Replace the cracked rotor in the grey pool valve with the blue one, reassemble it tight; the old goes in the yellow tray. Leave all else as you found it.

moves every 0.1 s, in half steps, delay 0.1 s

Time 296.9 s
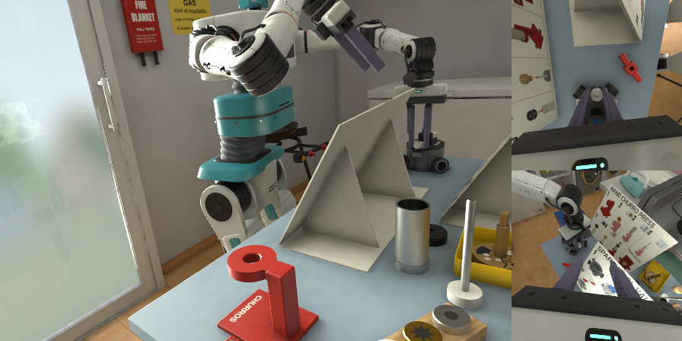C518 R572512470563578506509500400064e502500409 L612573498500600500422500562027e603493571

L500502500500604500500
L500502502500604500500
L500502502500600500510
L500500500500582500500
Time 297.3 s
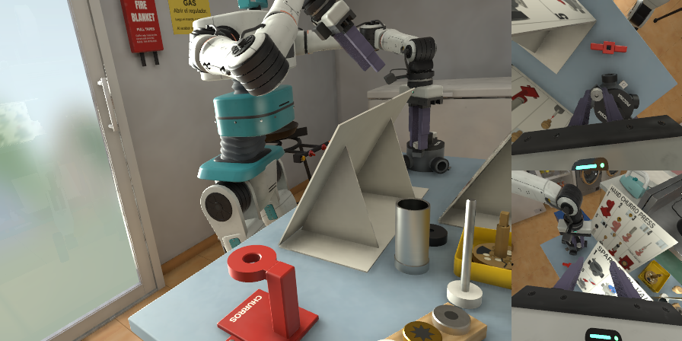C518 R572512470563578505509500400064e502500409 L612573498500600500489500599027e603493572

L500500500500556500500
L500500500500512500500
L500500500500470500500
L500500500500436500500
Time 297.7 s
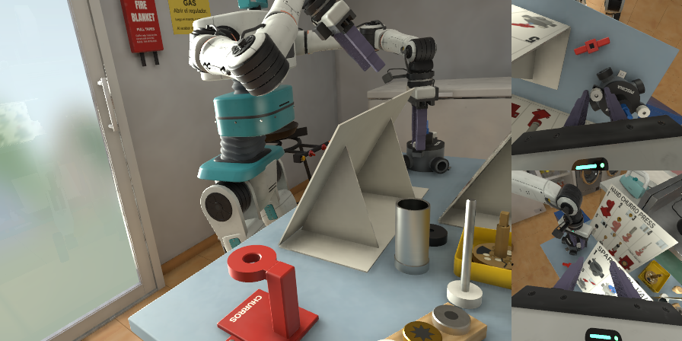C518 R572512470563578505509500400064e502500409 L612573498500600500516500599037e603493572

L500500500500416500500
L500500500500410500500e500494498
L500500498500408500500
L500500498500408500500
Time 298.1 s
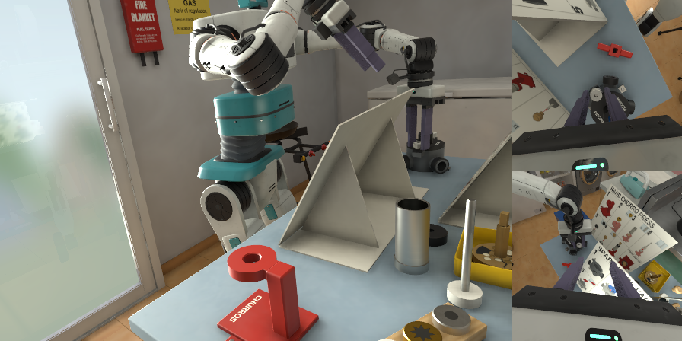C518 R572512470563578505509500400064e502500409 L612573498500600500455500589037e603493572

L500500500500408500500
L500500500500408500500
L500500500500408500500
L500500500500408500500
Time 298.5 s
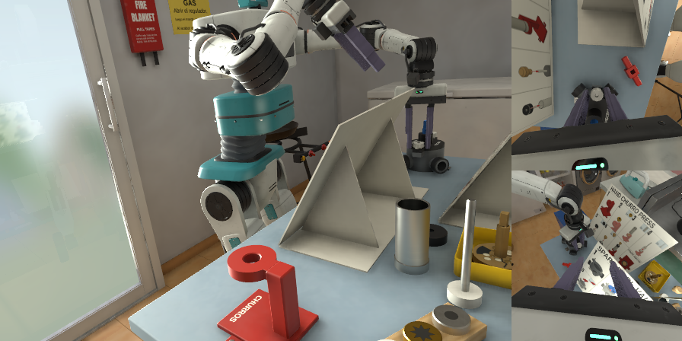C518 R572512470563578505509500400064e502500409 L612573498500600500411500546037e603493571

L500500500500412500485e501492504
L500500500500428500500
L500498500500448500500
L500498500500472500500
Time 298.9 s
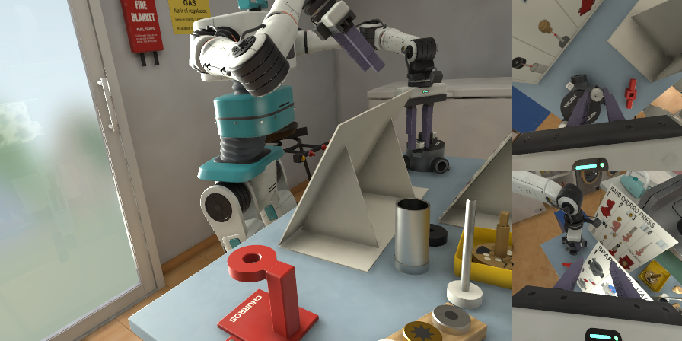C518 R572512470563578506509500400064e502501409 L612574498499600500402500479029e603492571

hold
hold
hold
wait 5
L500498500500522500490
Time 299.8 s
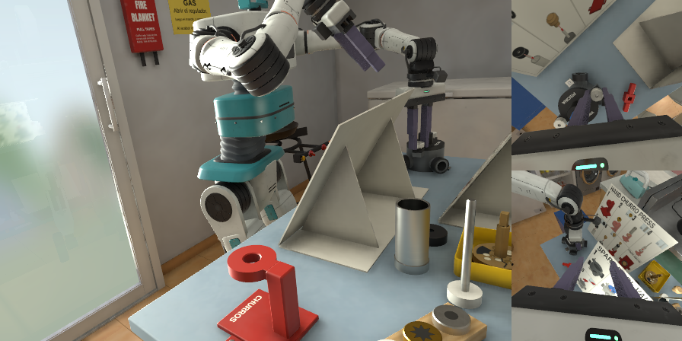C518 R572512470563578506509500400064e502501409 L612574498499600500404500471028e603492571

L500498500500544500500
L500498500500558500500
L500498500500566500500
L500498500500568500500
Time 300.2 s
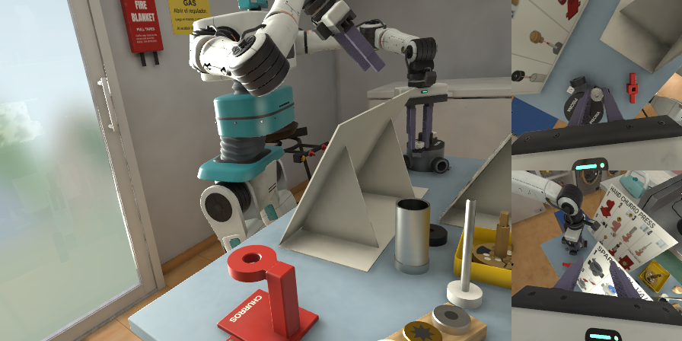C518 R572512470563578506509500400064e502501409 L612574498500600500400500506028e603492571

L500498500500570500500
L500498500500570500500
L500498500500570500500
L500498500500570500500
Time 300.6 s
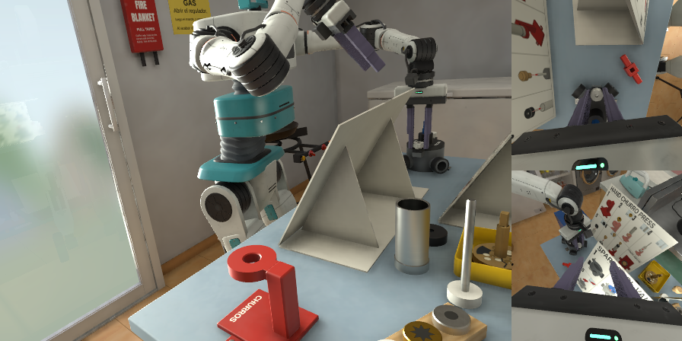C518 R572512470563578505509500400064e502501409 L612574498500600500417500556028e603493571

L500498500500570500500
L500498500500570500500
L500498500500570500500
L500498500500570500500
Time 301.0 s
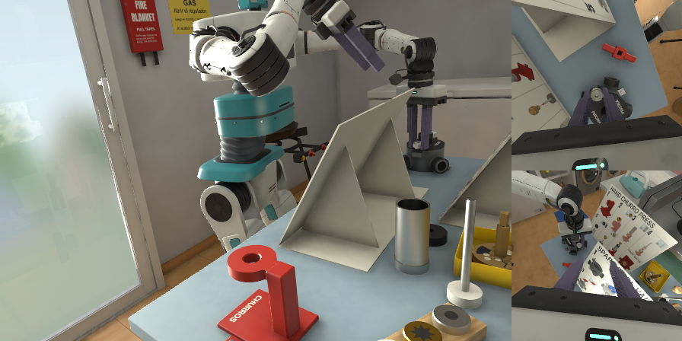C518 R572512470563578505509500400064e502501409 L612574498500600500458500591028e603493571

L500498500500570500500
L500498500500572500500
L500498500500572500500
L498498500500566500500
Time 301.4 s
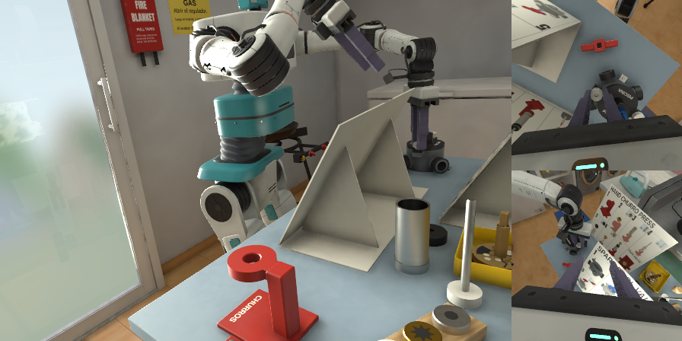C518 R572512470563578506509500400064e502501409 L612574498500600500509500600027e603493572

L500500500500480500500
L500500500500454500490
hold
hold
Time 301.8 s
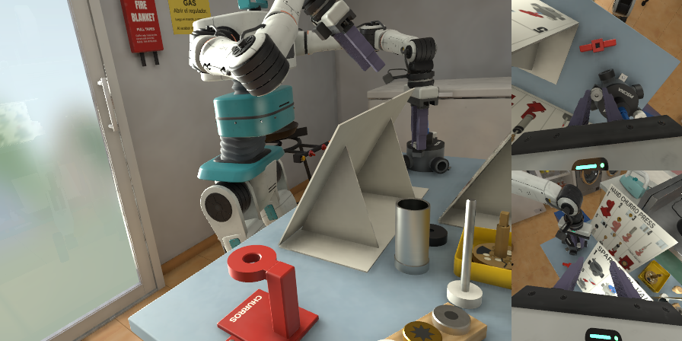C518 R572512470563578505509500400064e502501409 L612574498500600500506500600027e603494572

hold
L500500500500522500500
L500500500500542500500
L500500500500548500500
L498500500500544500500
